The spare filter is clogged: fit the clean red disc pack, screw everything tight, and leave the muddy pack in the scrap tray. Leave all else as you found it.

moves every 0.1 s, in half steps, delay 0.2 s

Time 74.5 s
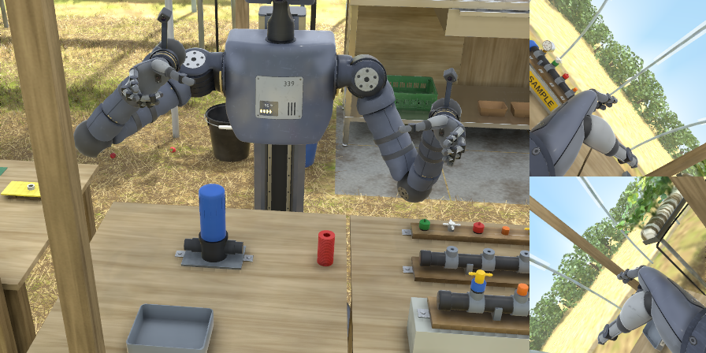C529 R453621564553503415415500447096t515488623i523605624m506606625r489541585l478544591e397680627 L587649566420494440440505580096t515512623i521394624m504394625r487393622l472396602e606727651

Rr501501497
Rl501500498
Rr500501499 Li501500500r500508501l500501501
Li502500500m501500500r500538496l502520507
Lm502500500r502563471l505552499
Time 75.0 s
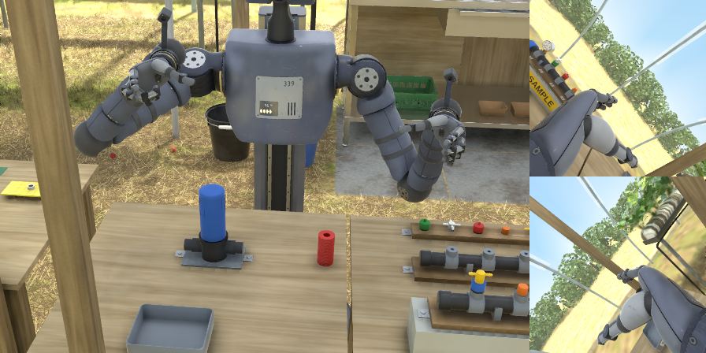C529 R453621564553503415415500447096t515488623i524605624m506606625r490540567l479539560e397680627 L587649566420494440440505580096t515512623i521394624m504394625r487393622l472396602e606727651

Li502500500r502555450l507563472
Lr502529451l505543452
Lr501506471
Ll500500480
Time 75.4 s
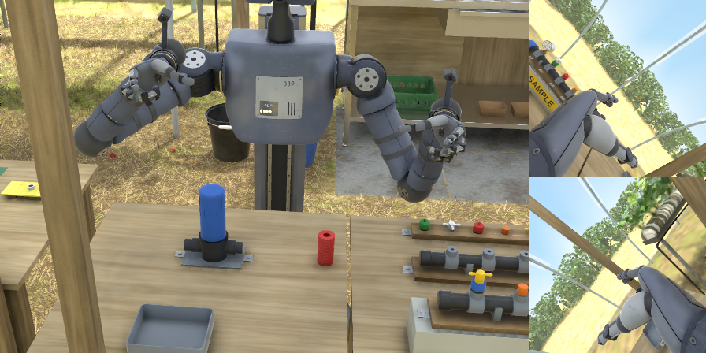C529 R453621564553503415415500447096t515488623i524605624m506606625r490541566l479539560e397680627 L587649566420494440440505580096t515512623i523395624m506394625r489454596l476446602e606727651

Lr501499497
R502504501504500501500t500508501i500492501m500492500 L497500500498500496500t500492501i500511501m500508500l501500498
R505512504510500503500t500511501m500489500 L491502498494500488500t500488501i500515501m500512500r500500499
R509526505522500507500t500508501i500493501m500495500 L485506496490498474500t500488501i500514500m500512500
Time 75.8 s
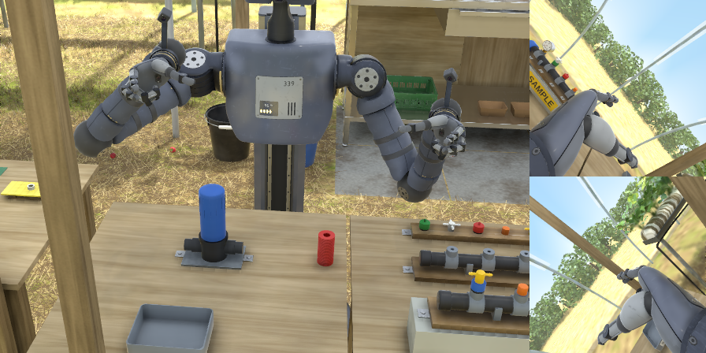C529 R453621564553503415415500447096t515488623i524605624m506606625r490541566l479539560e397680627 L587649566420494440440505580096t515512623i524395624m506394625r490460567l478461561e606727651

R515538507533502510500t500504500i500497500m500496500 L478510495484498459500t500488500i500511500m500512500
R519550508543504513500t500511501i500494501m500495500r500500499l500500499e511454473 L471512492480500448500t500487500i500512500m500512500
R524560509553504516500t500501500i500498500m500497500r500499500e502428478 L466514491476502443500t500487500i500513500m500512500
R525566510558506517500e491406488 L466514491476506440500t500488500i500505500m500512500
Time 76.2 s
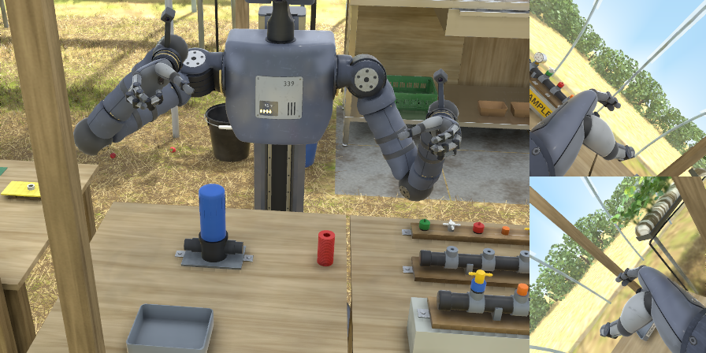C529 R455627565552519416415504448085t515497624i524597626m506598625r490541566l479539560e399677624 L584651566421504439442523578075t515499624i524411625m506407625r490460566l479461560e608726653

R525566510556508519500i500502499e486386499 L465514493477510441500t500496500i500505500m501505500
R527568508556508519500e493378505 L466514491479512443500t500497500i500502500m501505500
R530578511556510519500r500501500l500500501e509382502 L465514490479514443500t500497500m500503500
R534586512555512520500e530400488 L462516490480518441500t500491499i499504499m500506499r500500499l500500499
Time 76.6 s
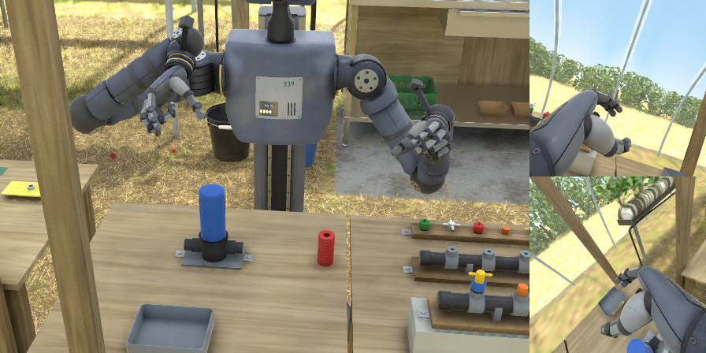C529 R459641567545552427412512454080t515500625i524594626m506595625r490540566l479539559e397658621 L577654564424525440459554574050t515486624i524422625m506421625r490460566l479461560e617721656

R537584511557514525500e554408474 L463516489481520440500t500499500i500501500m500501500r500499500
R537576511557514525500e569418468 L463516489481524440500t500501500
R535562510554514525500e580428466 L465514490483528441500t500503500
R531550509549514526500e583440469 L462514490486530443500t500501500i500499500l500500501e532432456
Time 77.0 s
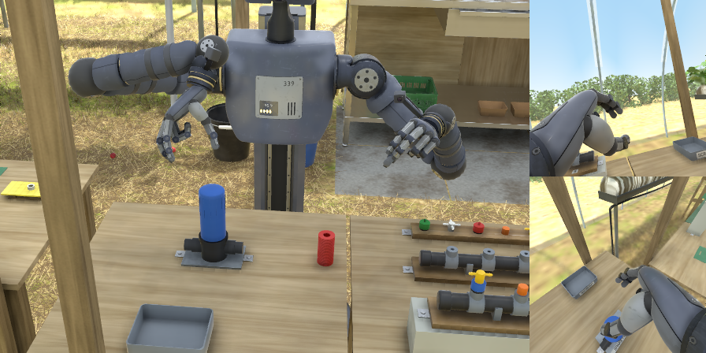C529 R466661570527586456406514470081t515499624i524595625m506595625r490540566l479539560e404635618 L569659562435550443502576565039t515480624i523426625m506426625r490460566l479461559e630709655

R525536507541512522500e578450475 L461514492488532445500e515444443
R521526506532510518500e566464484 L459516491489534443500r500501500e499454433
R515516504521506512500e550476488 L460516489490536444500e485462422
R509510502514502508500e531484493 L459514491494540447500
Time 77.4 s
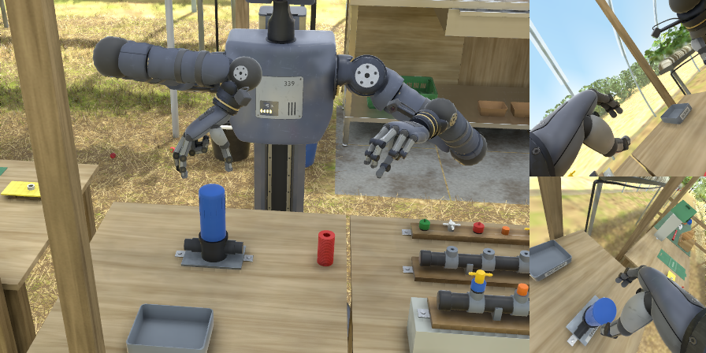C529 R472672573508599485402506483081t515499624i524595625m506595625r490540566l479539560e421622612 L562663560447567448543574552043t515482624i524425625m507424625r490459566l479461559e638694646

L459514491498542448500
L459516491500542449500
R499500502 L460516489501542450500
L463514489503540454500
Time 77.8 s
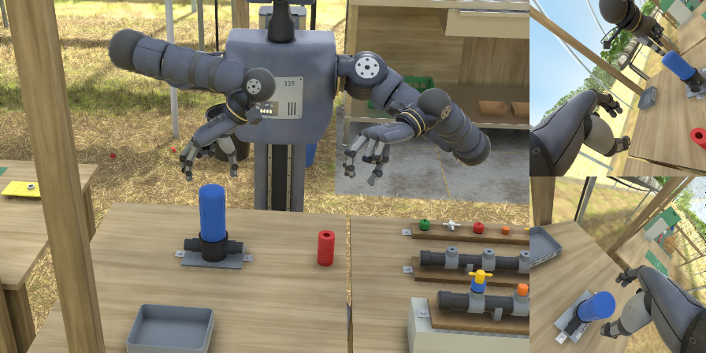C529 R474675574500600500401500488081t515499624i524595625m506595625r490540566l479539560e428618610 L554667558465583456581550531043t515482624i524424625m507424625r490460566l478461560e632686628

L468512492507536462500
L474510495508528471500
L482508496503520480500
L491504498501512488500
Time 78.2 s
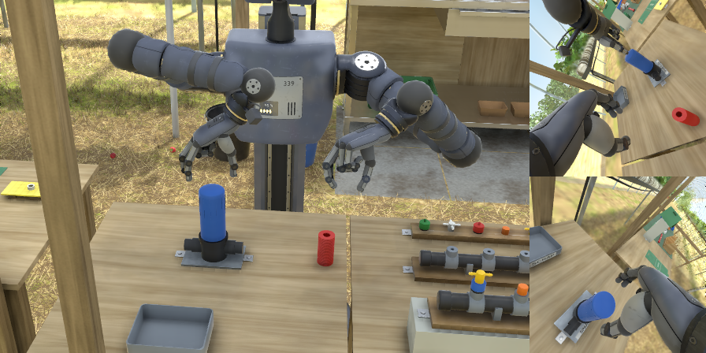C529 R474676574500600500401500488081t515499624i524595625m506595625r490540566l479539560e428618610 L546672556487593467599514500043t515482624i524424625m507424625r490460566l478461560e620678611

hold
L500500500
L500500500500500500500
hold
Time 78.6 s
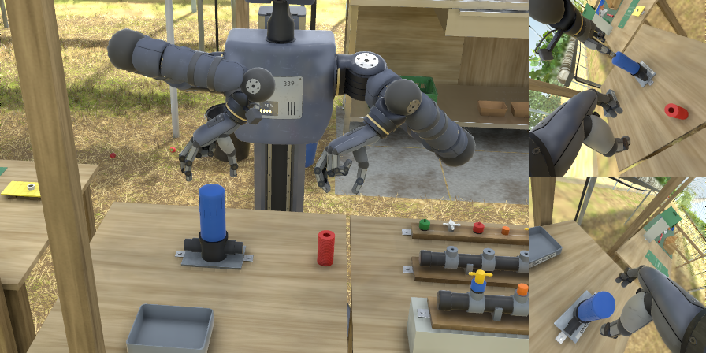C529 R474675574500600500401500488081t515499624i524595625m506595625r490540566l479539560e428618610 L544673555493595470599504489043t515482624i524424625m507424625r490460566l478461560e616675607

hold
R500518500e503494502
R500536500t500504500i500495500m500496500e510490503
R501550498t500507501i500496501m500497500r500500499l500500499e516486502
R501556498t501523500i499488501m500489499r500500497l500500498e520484500
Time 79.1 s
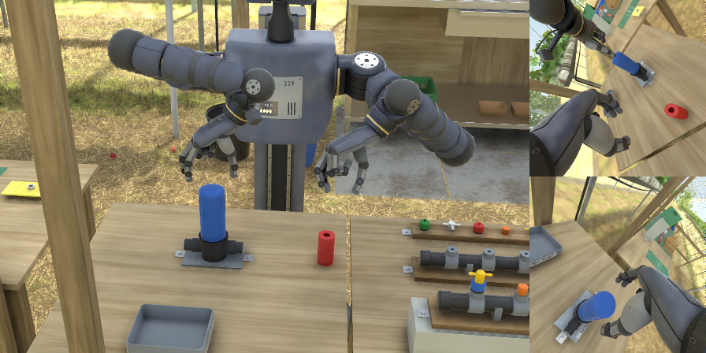C529 R474676574500600500401500488081t515499624i524595625m506595625r490540566l479539560e429618610 L544673555493595470599504489043t515482624i524424625m507424625r490460566l478461560e615675607

R500548500t500505500i500497500m500498500r500499500l500500499e520486500
R499534502t501519498i499489499m500490499r500500499l501500499e511494499
R499518502t499489499i500504499m500503500r500500502l501500501
hold
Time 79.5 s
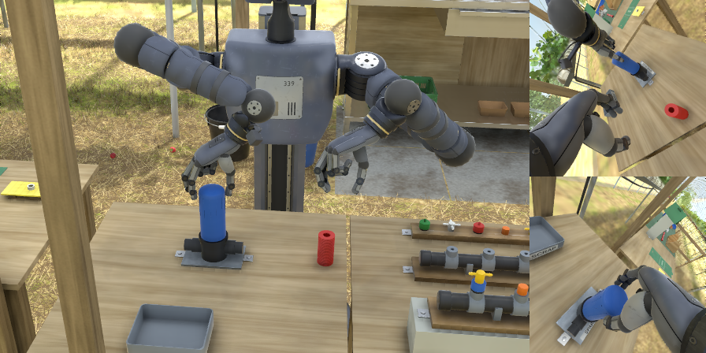C529 R475687574500600500401500488061t515512625i523587626m506588625r490540565l478539559e433615610 L544673555493595470599504489043t515482624i524424625m507424625r490460566l478461560e615675607

Rt499486499i501507500r500500501l500500501
Rt500504500i501494500m500495500
Rt500513500i500487500m500488500
Rt500513500m500488500
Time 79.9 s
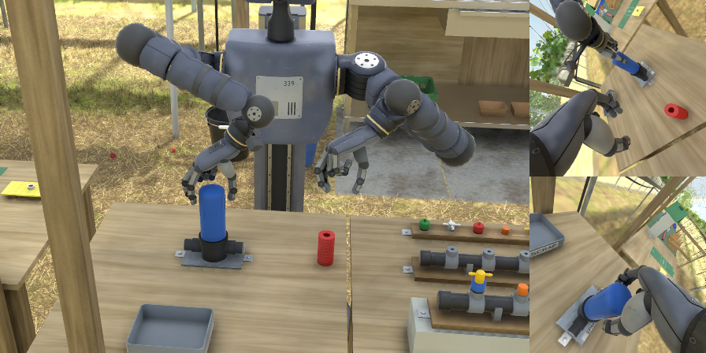C529 R474690574500600500401500488071t515504624i523590625m506589625r490540566l479539559e433615610 L544673555493595470599504489043t515482624i524424625m507424625r490460566l478461560e615675607

Rt500511500i500488500m500488500
Rt500499500i500499500m501500500
Rt501518498i499491499m500493498r500500498l500500499
R503500500t503537491i498483497m500485495r500500497l500500497
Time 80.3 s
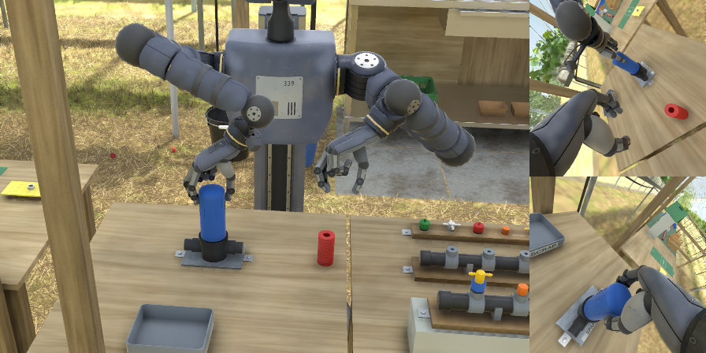C529 R474690574500600500401500488052t515512624i524581625m506579625r490540566l479539560e433615610 L544673555493595470599504489043t515482624i524424625m507424625r490460566l478461560e615675607

Rt505549483i497475495m499478493l501500497
Ri497475494r500500497
Rt505548481i497472493m500475491r500500497l501501497
hold
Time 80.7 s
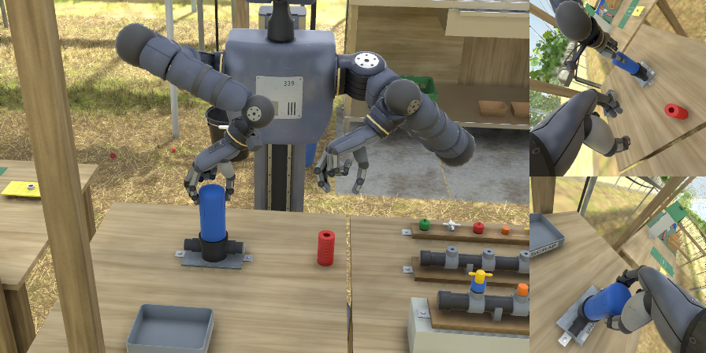C529 R474690574500600500401500488050t515515624i524580625m506579625r490540564l479539557e433615610 L544673555493595470599504489043t515482624i524424625m507424625r490460566l478461560e615674607

Rr500500497
Rr500500497l500500498
hold
R500500500500494500500
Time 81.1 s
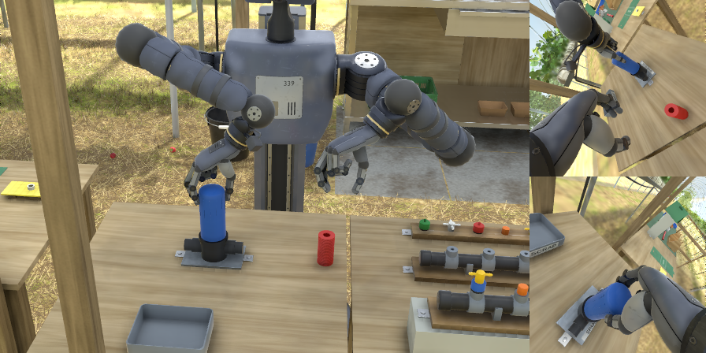C529 R474690574500600500401500488049t515515624i524580625m506579625r490540560l479540554e433615610 L544673555493595470599504489043t515482624i524424625m507424625r490460566l478461560e615674607

R500500500500484500500m499475492r499501498l500501498
R500500500500472500500
R500500497500460500500
R500500497500442500500i498471493r500501499l500501499
